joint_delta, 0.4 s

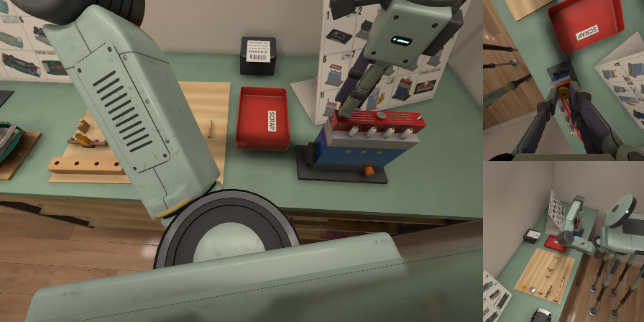R joints -29 123 54 117 44 101 -159, 436 -228 215, 1 0 -100, 82 -57 0, 20. Torso joints 558. Base. Head -8 61. Camera 221 -9 449, 48 -7 -88, -15 -99 0

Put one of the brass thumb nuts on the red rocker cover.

R497498503504502496497480 B500500500
